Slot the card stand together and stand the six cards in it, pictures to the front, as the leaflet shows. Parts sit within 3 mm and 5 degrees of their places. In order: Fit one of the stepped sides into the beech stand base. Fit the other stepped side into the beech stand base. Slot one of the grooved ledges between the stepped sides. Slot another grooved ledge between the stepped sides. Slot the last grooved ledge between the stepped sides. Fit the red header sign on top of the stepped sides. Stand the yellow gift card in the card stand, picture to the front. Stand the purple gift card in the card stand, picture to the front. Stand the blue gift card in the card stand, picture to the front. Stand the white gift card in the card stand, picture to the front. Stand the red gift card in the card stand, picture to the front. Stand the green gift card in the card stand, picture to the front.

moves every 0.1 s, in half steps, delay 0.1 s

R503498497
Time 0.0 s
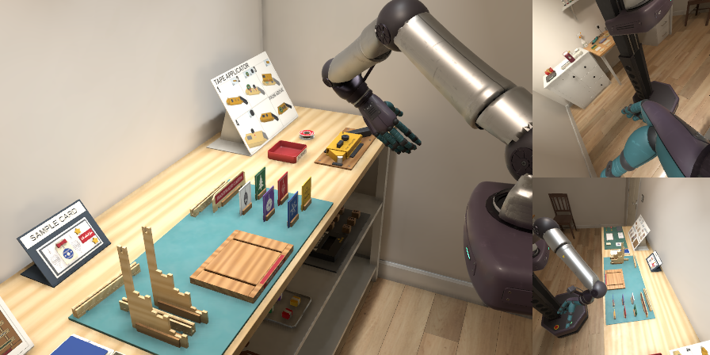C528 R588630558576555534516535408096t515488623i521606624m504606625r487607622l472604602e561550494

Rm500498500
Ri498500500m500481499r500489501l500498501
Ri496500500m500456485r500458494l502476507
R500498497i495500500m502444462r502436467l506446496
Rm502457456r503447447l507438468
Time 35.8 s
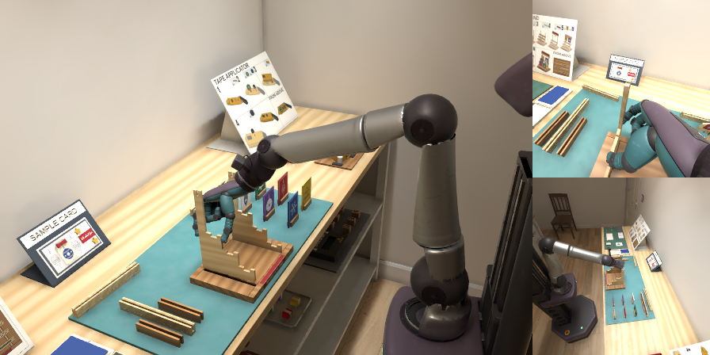C528 R462665493480586454412505547037t515512625i516581625m506545563r490543556l478542550e569588465

R501510501
R500508503
R497506503
R499504501502500504500
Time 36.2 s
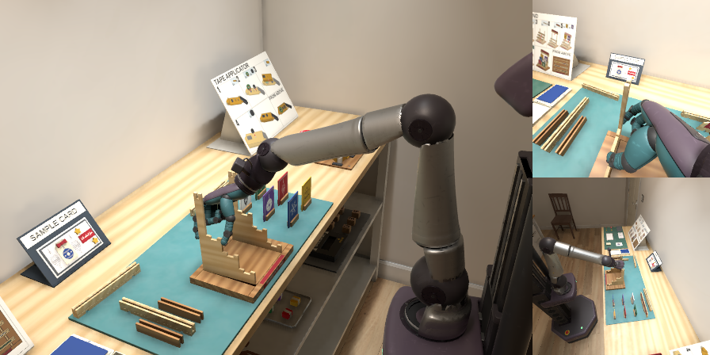C528 R462667493480586453412505547037t515512625i516581625m506545563r490543556l478542550e569588466

R503504500503500508500
R508506497505500510500
R511508497t499514498
R508510497503502506500
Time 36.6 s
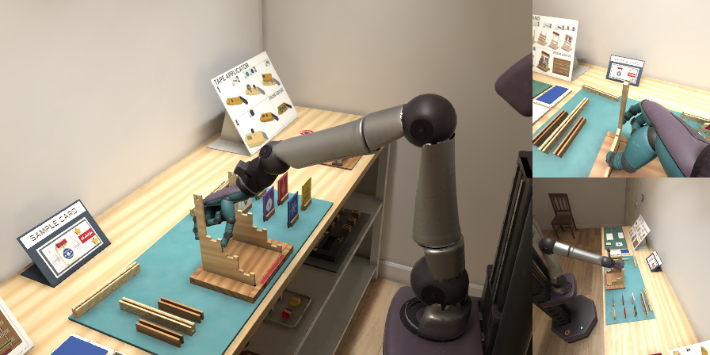C528 R462667493477586455412501547037t516511625i515581625m506545563r490543556l478542550e569588466

R507512498
R504510498
hold
hold
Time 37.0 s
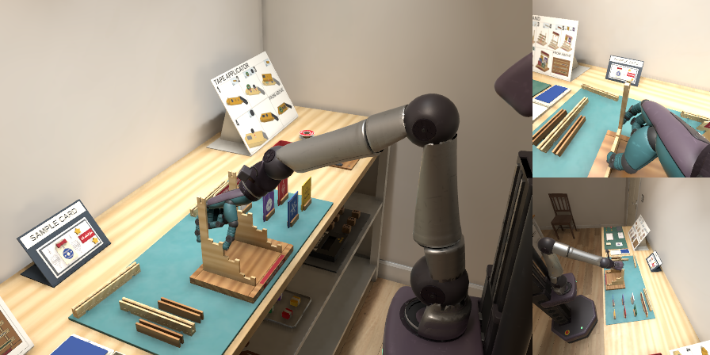C528 R463669492475586456412499547037t515511624i515581625m506545563r490543556l478542550e570588465

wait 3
Rt500507500i500493500
Rt500499500i500499500
Rt500498500i500502500
Rt500496500i500504500
Rt500490500i500510500m500499503r500499502l500499501
Rt500490500i500511500m500499506r501496504l501498505
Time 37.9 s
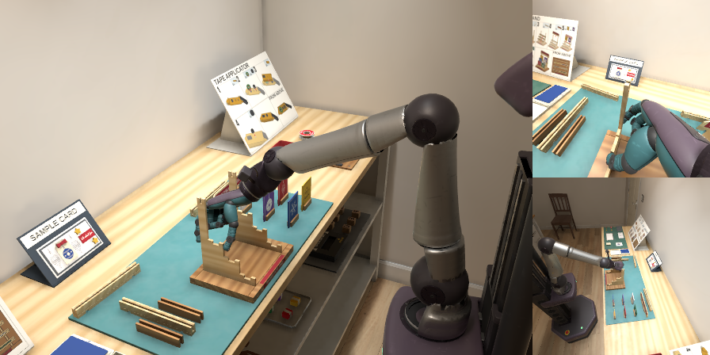C528 R463669492475586456412499547040t515509624i515584626m506545563r490543556l478542550e570588465

Rt500493500i500507500r500499505l500498504
Rt500498500m500500506r500499503l501498506
Rm500500506r500500506l500500503
Rl500500503
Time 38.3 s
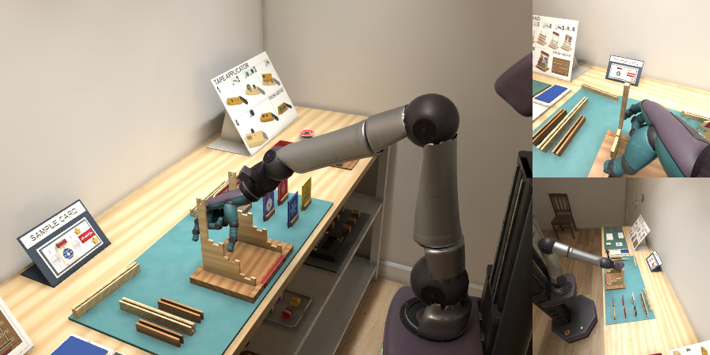C528 R463669492475586456412499547054t515500624i515594626m506544569r490541560l478540555e570588465

Rr500499505l500500502
Rr500500502l501499502
Rl501500501
Rl501500501
R504496501
R507486510m500499501
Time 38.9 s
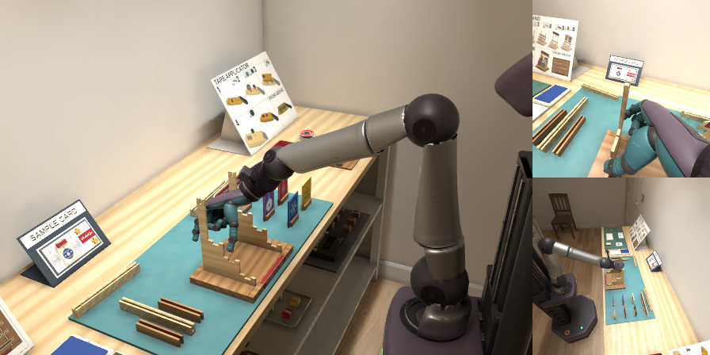C528 R463669492475586456412499547054t515500624i515594626m506544574r490540566l479539559e570588465

R512474519
R515464525
R517462526
R512472519
